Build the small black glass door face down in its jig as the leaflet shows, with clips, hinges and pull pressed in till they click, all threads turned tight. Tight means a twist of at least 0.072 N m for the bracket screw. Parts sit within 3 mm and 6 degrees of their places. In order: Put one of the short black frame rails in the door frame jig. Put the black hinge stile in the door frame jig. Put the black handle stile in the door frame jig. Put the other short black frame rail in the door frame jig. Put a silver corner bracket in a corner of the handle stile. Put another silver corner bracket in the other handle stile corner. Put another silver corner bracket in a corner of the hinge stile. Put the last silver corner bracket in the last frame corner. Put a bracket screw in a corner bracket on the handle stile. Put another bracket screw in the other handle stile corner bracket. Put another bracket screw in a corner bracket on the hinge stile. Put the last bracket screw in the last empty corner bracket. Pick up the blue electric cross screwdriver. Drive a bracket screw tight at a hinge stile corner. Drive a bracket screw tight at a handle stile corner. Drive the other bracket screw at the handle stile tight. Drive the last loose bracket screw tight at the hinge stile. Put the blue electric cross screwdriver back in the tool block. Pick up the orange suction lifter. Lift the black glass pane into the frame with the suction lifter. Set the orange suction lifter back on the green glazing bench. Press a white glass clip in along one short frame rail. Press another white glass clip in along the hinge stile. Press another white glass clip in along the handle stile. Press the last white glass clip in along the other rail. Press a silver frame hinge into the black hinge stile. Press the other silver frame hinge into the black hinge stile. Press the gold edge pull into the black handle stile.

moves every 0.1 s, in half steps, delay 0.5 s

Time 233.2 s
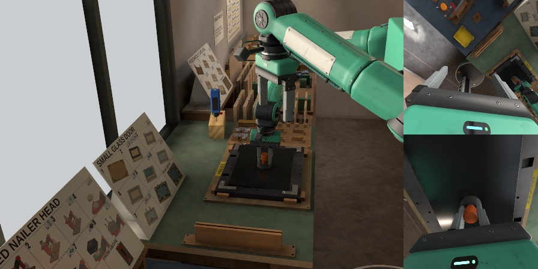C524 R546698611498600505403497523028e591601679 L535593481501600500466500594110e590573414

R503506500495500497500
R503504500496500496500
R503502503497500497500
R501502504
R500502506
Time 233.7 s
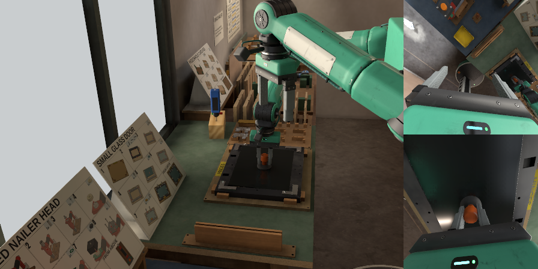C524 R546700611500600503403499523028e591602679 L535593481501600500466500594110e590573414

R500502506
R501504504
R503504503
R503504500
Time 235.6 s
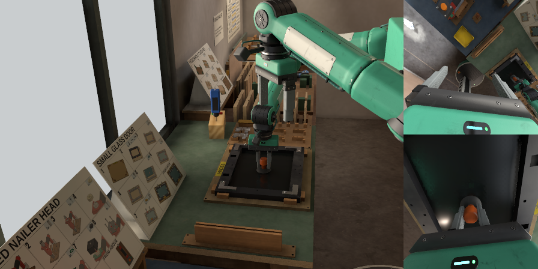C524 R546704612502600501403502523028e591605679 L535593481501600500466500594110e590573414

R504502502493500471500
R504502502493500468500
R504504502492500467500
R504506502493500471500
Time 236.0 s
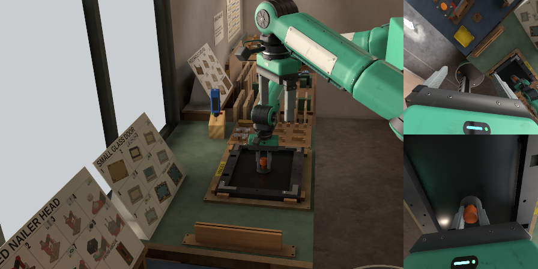C524 R545704612504600500403504523029e591606679 L535593481501600500466500594110e590573414

hold
hold
R508512501499500496500
hold
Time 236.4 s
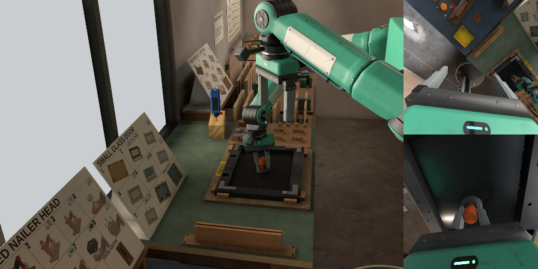C524 R545703612520598496405520523029e590608676 L535593481501600500466500594110e590573414

hold
R508502501
R508492501
R507486502
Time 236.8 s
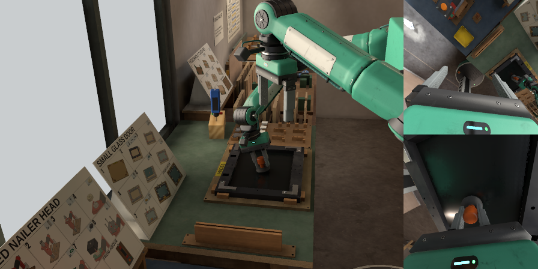C524 R545703612529596494407529522029e589609674 L535593481501600500466500594110e590573414

R503480503
hold
R503498500
hold
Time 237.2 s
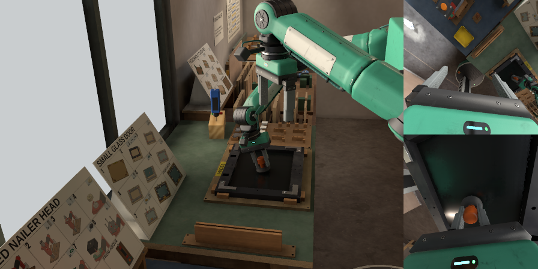C524 R545702612530595494408531522029e589609674 L535594481501600500466500594110e590573414

hold
hold
hold
R504474504500504503500
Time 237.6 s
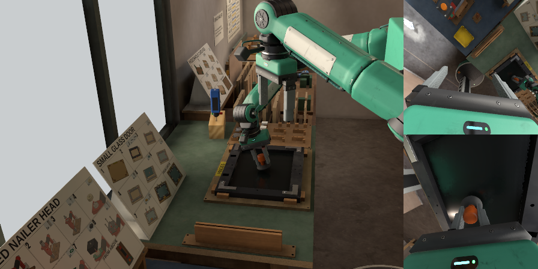C524 R545700612530595494408531522029e589608675 L535593481501600500466500594110e590573414

R502448509500510503500
R505430517501514504500
R507428526501516504500
R509428540501518504500
R508432552501518504500
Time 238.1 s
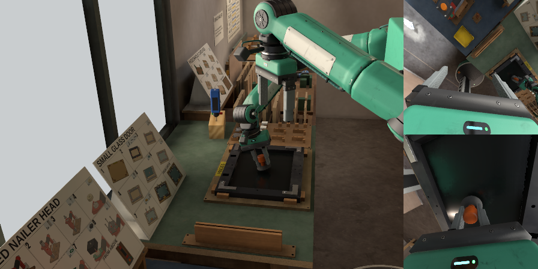C524 R546700612530595494408531523029e589607676 L535593481501600500466500594110e590573414

R510436566501518504500
R512440574501520504500
R516442587502522506500e559462557
R517446597504522507500e566462559
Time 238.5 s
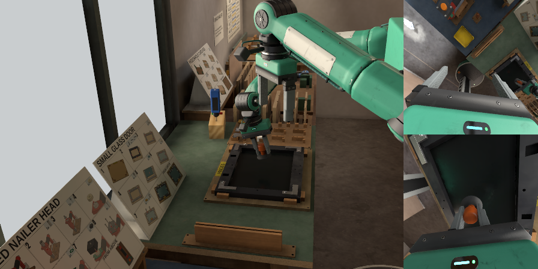C524 R546688615527596492409528531029e592601682 L535593481501600500466500594110e590573414

R517452607504524507500e574468557
R517456613502526506500
R517458616504526504500
R518460617505526506500
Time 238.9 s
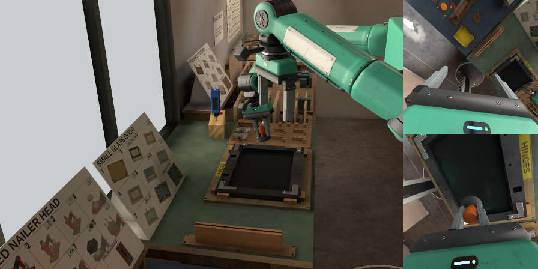C524 R548673630521597489414524545029e605591696 L535593481501600500466500594110e590573414

R517460616505526506500
R518460617505526506500
R518460617507526505500e564484524
R520462616507524505500
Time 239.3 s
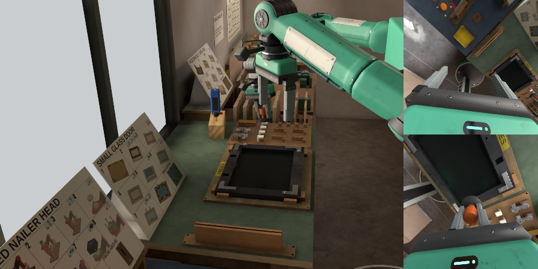C524 R551664649515598488421519559029e618586706 L535593481501600500466500594110e590573414

R518460614507524505500
R518460614507526505500
R517460616507526505500
R518462614507526505500
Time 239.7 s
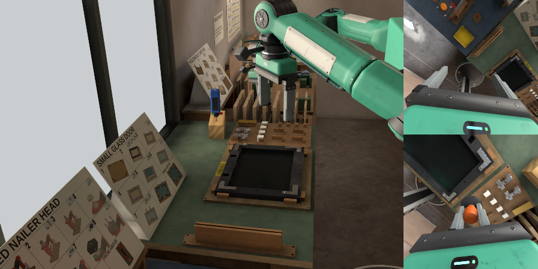C524 R554656674509599489433514573029e635584714 L535593481501600500466500594110e590573414

R517464610507524505500e525488504
R516472600507522502500
R512484577505518503500
R511500557504512502500
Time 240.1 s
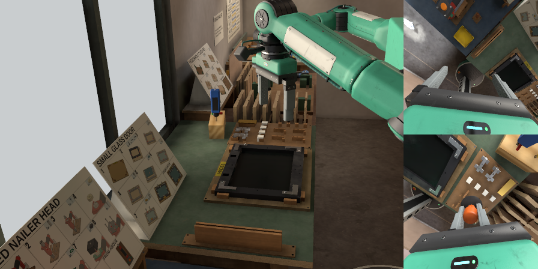C524 R558648698503600492448508585029e647582718 L535593482501600500466500594110e590573414

R508512536504508502500
R503520519503506500500
R501514504503504500500
R501504499
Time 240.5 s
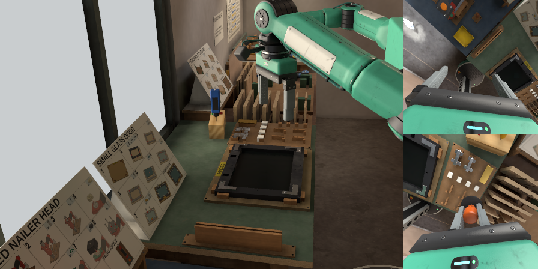C524 R561641722500600496463503593029e654581719 L535593482501600500466500594110e590573414

hold
hold
hold
hold
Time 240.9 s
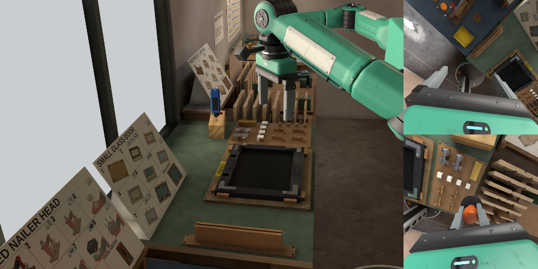C524 R563643731499600499470501595029e656582719 L535593482501600500466500594110e590573414

hold
R502498496
hold
hold
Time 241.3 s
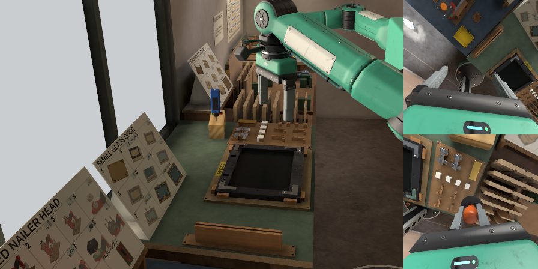C524 R563644731499600500471500596029e656582719 L535593482501600500466500594110e590573414

hold
B502498502
B508490509
B518480518
B527470527
B534462533
B539456538
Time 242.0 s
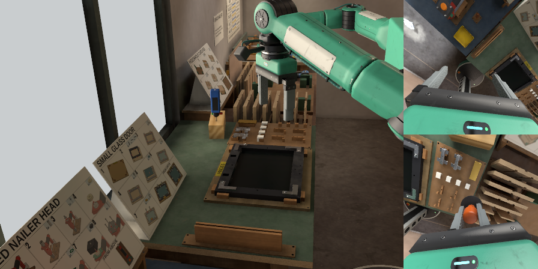C524 R562644730499600500471500596029e655582719 L535593482501600500466500594110e590573414

B542454542
B542454543
B539456540
B535461535
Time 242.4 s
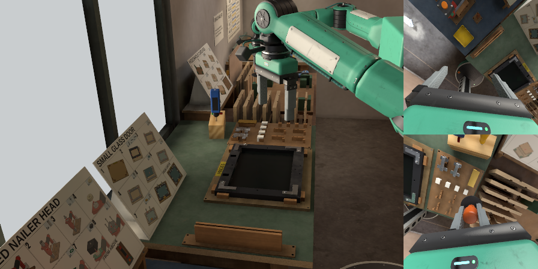C524 R546644734499600500465500594029e636582731 L534593484500600500460500592110e592573422

B528469528
B519478519
B510489510
hold
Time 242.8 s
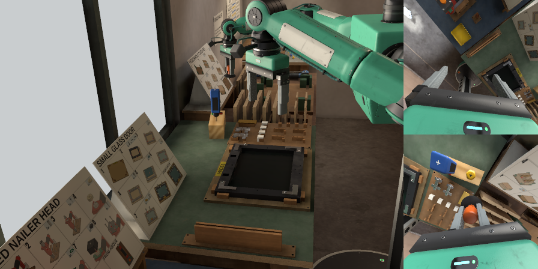C524 R513645741499600499454500589029e602582748 L530593491501600500450500586110e597573436

hold
hold
hold
hold
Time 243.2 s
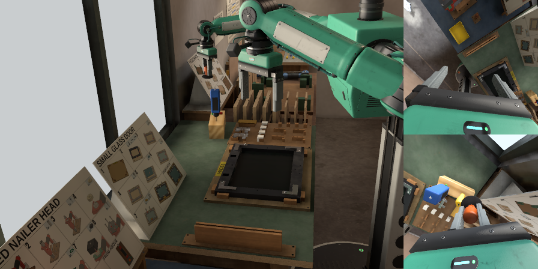C524 R492645743499600499448501585029e585582755 L527593496501600500444501583110e598573443

hold
hold
hold
hold
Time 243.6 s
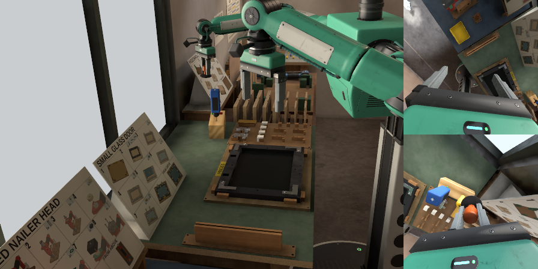C524 R492644742499600500448500585029e585582755 L529593494500600500443500582110e598573443

hold
R496522500
R488548499
R473570500
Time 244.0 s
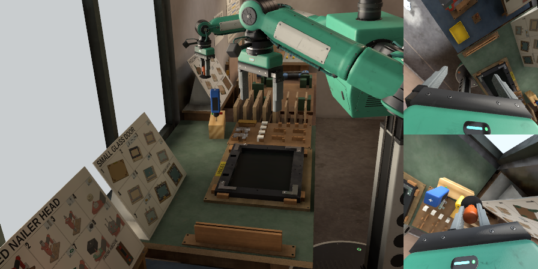C524 R492645742499600499448500585029e585582755 L528593495501600500443500582110e598573443

R458582501
R448590499
R444592499
R449596501
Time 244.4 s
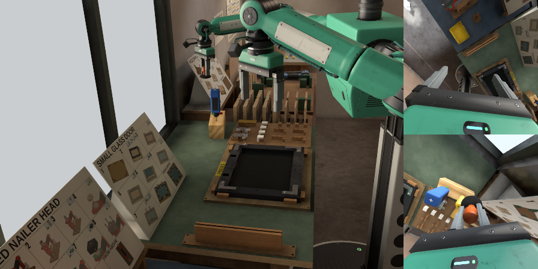C524 R491647742499600499448500585029e583583754 L528593495500600500443500582110e598573443

R460600500e434544455
R470606499e443548455
R478608500
R487600500498502501500
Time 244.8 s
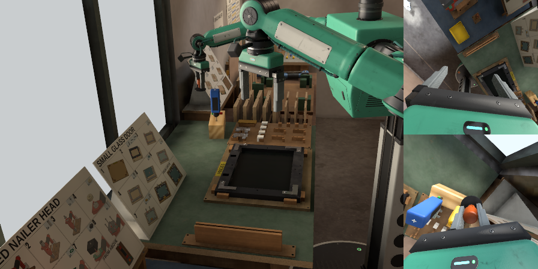C524 R482665743500600499448501585029e571589748 L528593495501600500443500582110e598573443

R494584501
R500562500501500502500
R502542499
R504520498
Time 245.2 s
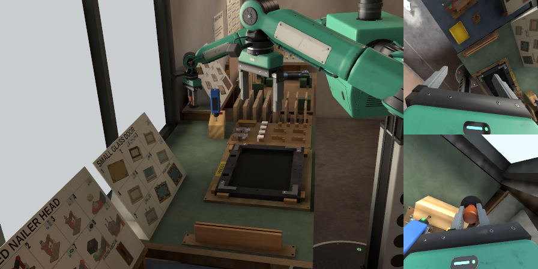C524 R473687743500600499448500585029e560599739 L528593495500600500443500582110e598573443

hold
hold
hold
R502498499
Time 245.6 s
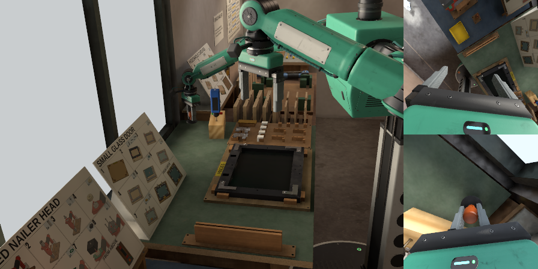C524 R472704743499600499448500585029e556608734 L528593495501600500443500582110e598573443

R502502499
R502506499
R503510501
R503510501
R503510501
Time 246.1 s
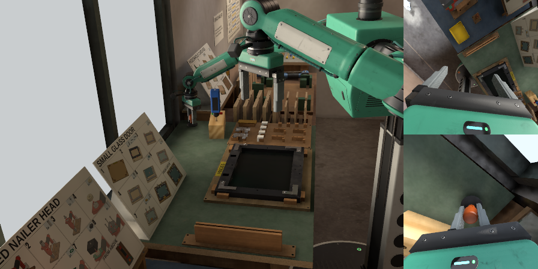C524 R472706743499600499448500585029e556609733 L528593495501600500443500582110e598573443

R502508499
R502496499
hold
hold
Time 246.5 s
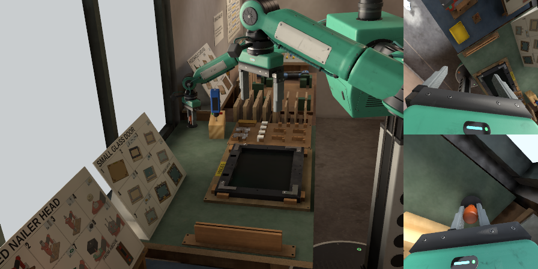C524 R472708743499600499448500585029e555610732 L528593494501600500443500582110e598573443

hold
hold
hold
R502498499500500500517
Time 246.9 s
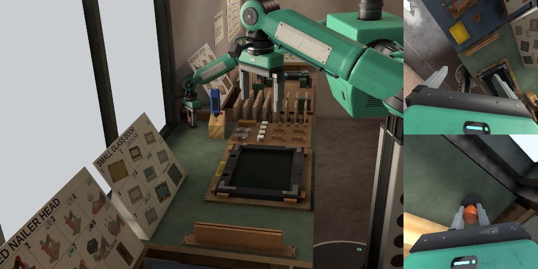C524 R472708743499600499448500585029e555611732 L528593494501600500443500582110e598573443

hold
hold
hold
R503490501
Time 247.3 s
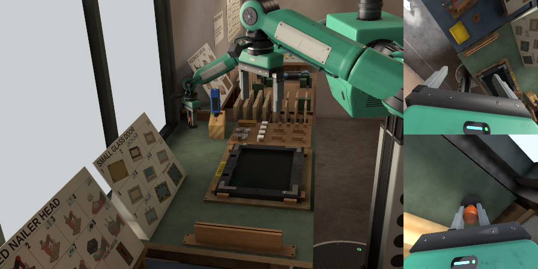C524 R472708743499600499448500585029e555610732 L528593495501600500443500582110e598573443

R503466501
R503436501500502500500
R504408500500510500500
R504390500500516500497
R507384501500522500500
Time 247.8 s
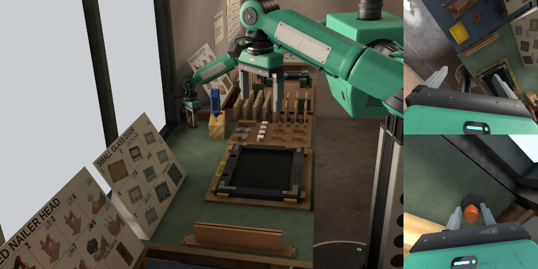C524 R472708743499600499448500585046e555610732 L528593495501600500443500582110e598573443

R513388498499524498500
R519398497499524498500
R527406495499524498496
R536420495500522500500
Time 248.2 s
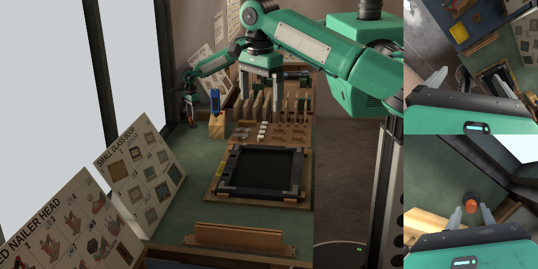C524 R472694743499600500452500588046e559600738 L528593495501600500443500582110e598573443

R544430494500520500500e538466526
R554444491499518498500
R562454489499516498500
R569468490499518498500
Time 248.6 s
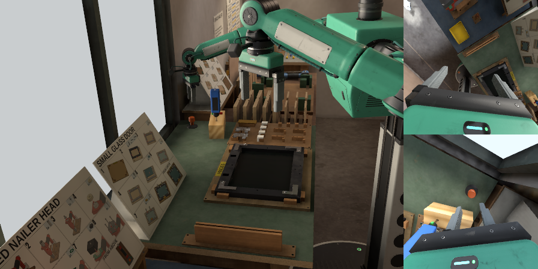C524 R474671743499600499468500595039e566590745 L528593494501600500443500582110e598573443

R574478487500520500500
R587490485500520500500
R595500483499522498500
R593510484499522498500
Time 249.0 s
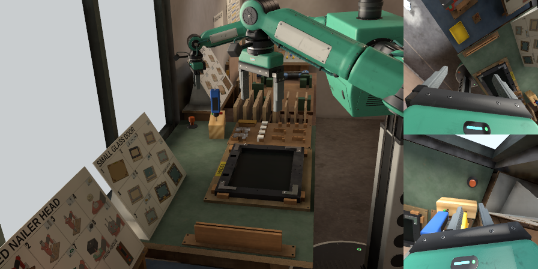C524 R484658741499600500482500598039e577585751 L528593495501600500443500582110e598573443

R587522485499522498500
R574534487499520498500
R559544488499518498500
R545554491499518498500
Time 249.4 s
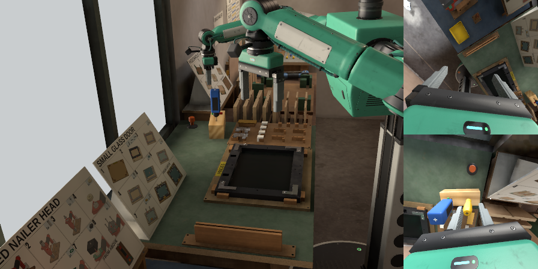C524 R500654738499600500496500600039e593585758 L528593495501600500443500582110e598573443

R532560493499516498500
R519552497500514500500
R508538498500510500500
R504518498
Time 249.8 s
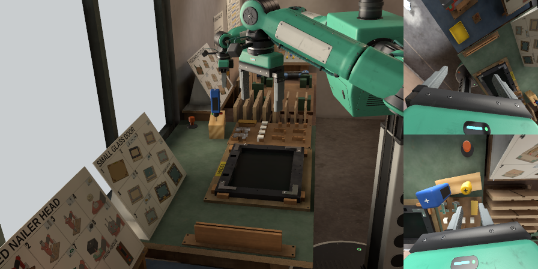C524 R515659735499600500510500600039e604587761 L528593495501600500443500582110e598572443

R502504499
hold
hold
B498500500
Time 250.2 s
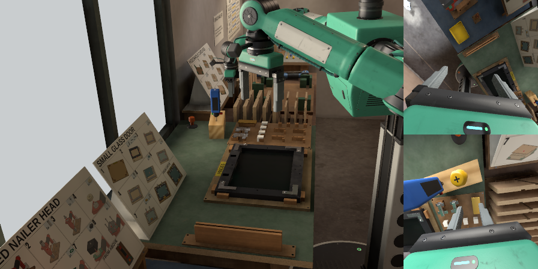C524 R523671734500600500523500597039e607589762 L528593495501600500443500582110e598572443

B490503500
B476506500
R508494498 B461510500
B449512500
B444514500
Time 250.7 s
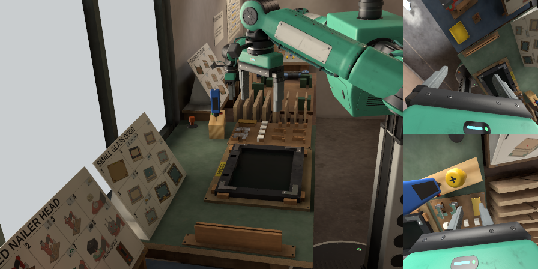C524 R523673734500600500523500597039e607589762 L528593495501600500443500582110e598572443

B444513500
B450512499
B459510499
B473507500
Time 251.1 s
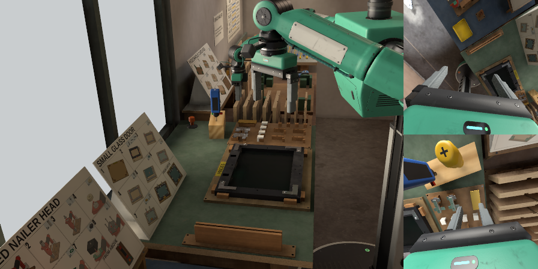C524 R537673731500600499523500597039e623589758 L543593491501600500443500582110e614573439

B487503500
hold
hold
hold
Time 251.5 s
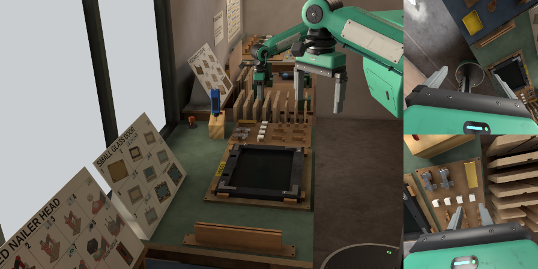C524 R559673726500600500524500597039e643589753 L564593486500600500444500583110e633572435

hold
hold
hold
hold
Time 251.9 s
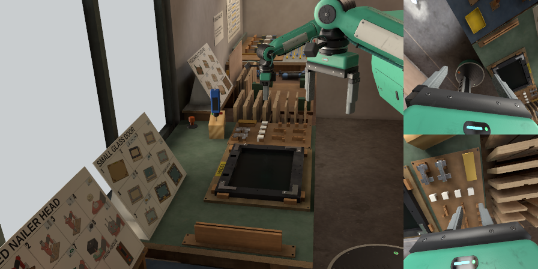C524 R562673725500600500524500597039e646589752 L567593486500600500444500583110e637572434

hold
hold
hold
R504516498
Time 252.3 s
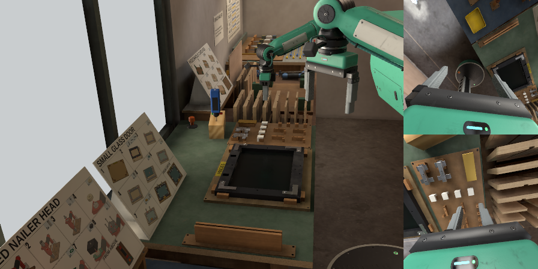C524 R562673725500600500524500597039e646589753 L567593486500600500444500583110e637573434

R502536499
R500556500
R499566498
R502566499
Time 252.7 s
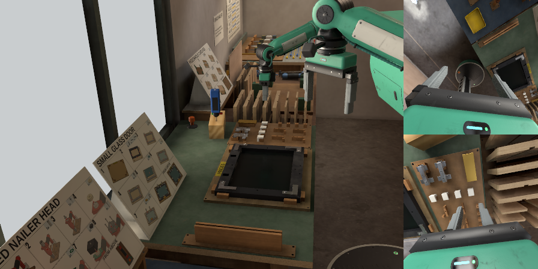C524 R562673725500600500524500597039e646589753 L567593486501600500444500583110e637572434

R502558499501500502500
R502544499
R504530498
hold
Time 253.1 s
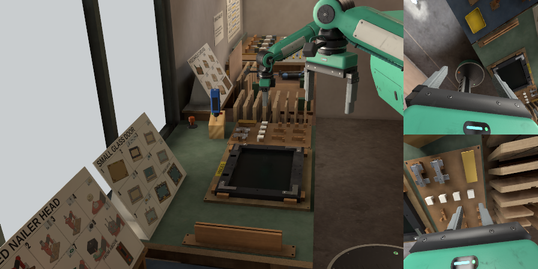C524 R562684725501600500524500597039e642591752 L567593486501600500444500583110e637572434

R502502499
hold
hold
hold
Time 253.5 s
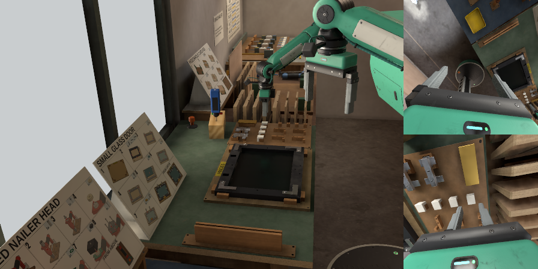C524 R562694725500600500524500597039e639593751 L567593486501600500444500583110e637572434

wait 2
R503516501
R504532503499500498500
R504536503
R503528501
R502526499
R502522499
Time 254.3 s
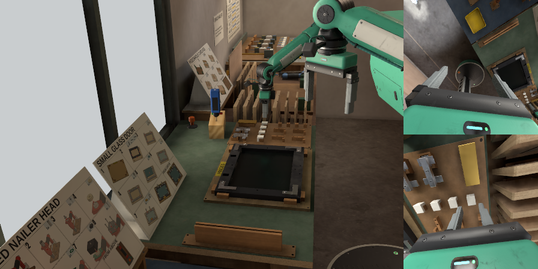C524 R562695725500600500524500597039e638594751 L567593486501600500444500583110e637572434

R502512499
hold
hold
R502498499500500500461
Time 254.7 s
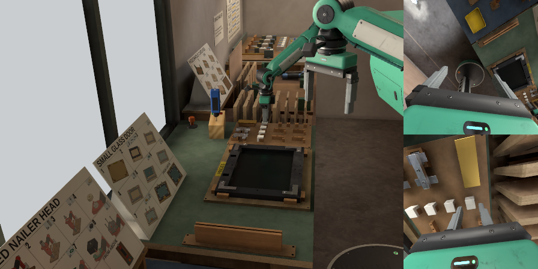C524 R562702725501600500523500597039e635596750 L567593486501600500444500583110e637572434

hold
hold
hold
hold
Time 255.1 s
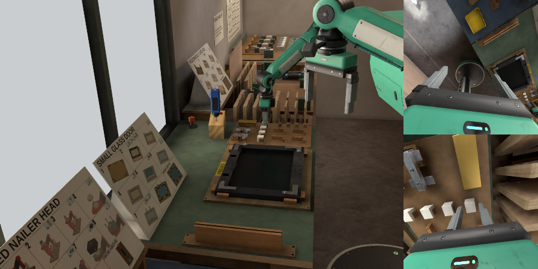C524 R562705725501600500523500597039e635596749 L567593486501600500444500583110e637572434

hold
R502476499500496500500e501486502
R503456496500492500500
R502448486500482500500
R502454472502474499500
R497462450503464501500
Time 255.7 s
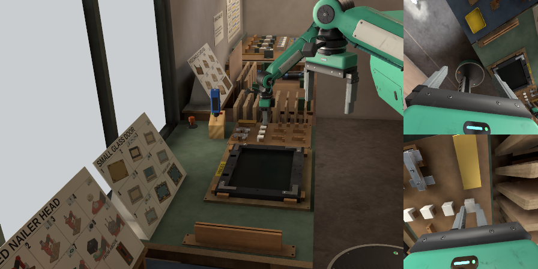C524 R562705725501600500523500597023e635596749 L567593486501600500444500583110e637572434

R494470431500456500500
R491478408500446500500
R490486393500438500500
R491492386500434500500
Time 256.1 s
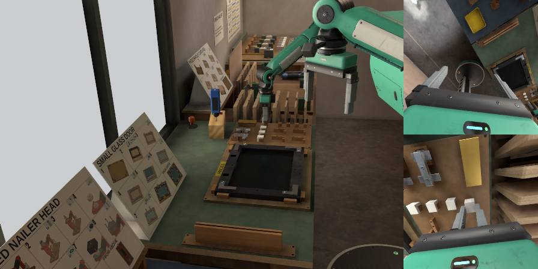C524 R562697723501600500514500599023e637593750 L567593486501600500444500583110e637573434

R491492386500434500500e426502468
R490492384500434500500e420502462
R490492384500434500500e421502459
R492494383498434501500e420504453
